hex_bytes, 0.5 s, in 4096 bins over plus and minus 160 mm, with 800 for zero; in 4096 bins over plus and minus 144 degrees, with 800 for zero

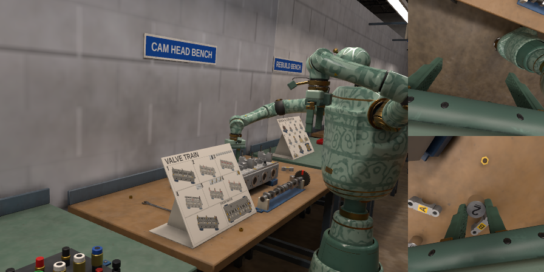R 192 458 2001, -1 100 0, -92 -1 -38, 31. L 371 146 1198, 0 100 0, 51 0 86, 110. Base. Camera 534, 1 16 99, 100 -6 0

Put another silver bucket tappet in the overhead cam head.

C5AC8355C8027FE91CFE1800800800800800800000800800800
